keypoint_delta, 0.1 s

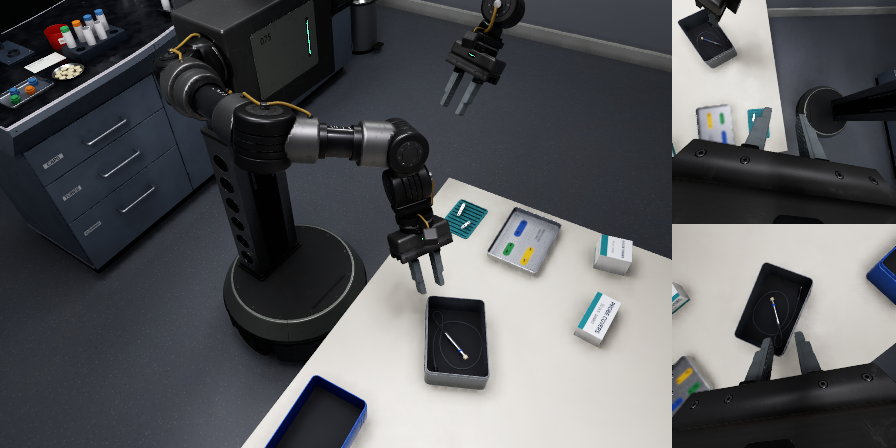R 135 824 610, 21 88 -41, -89 0 -45, 31. L 214 649 948, -43 85 -31, -59 0 81, 35. Camera 966, -4 73 69, 100 6 0

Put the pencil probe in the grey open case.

done
